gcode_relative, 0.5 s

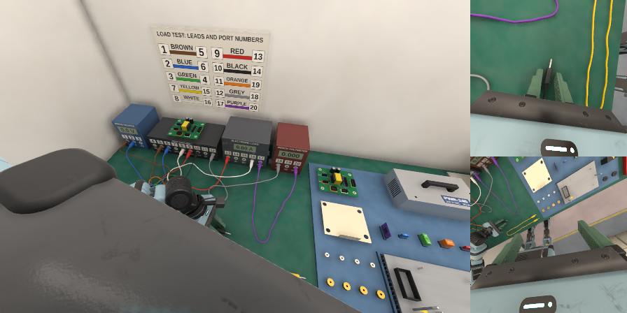R 377 -210 493, 0 0 -100, 0 -100 0, 110. L 296 187 17, 9 -49 -87, -99 -17 -1, 24. Base. Head 28 47. Camera 117 37 616, 60 31 -73, 46 -89 0

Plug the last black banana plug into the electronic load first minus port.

T2 G91 G1 X0.0 Y-0.1 Z-4.9 A-0.2 B-0.1 C0.4 S0.0
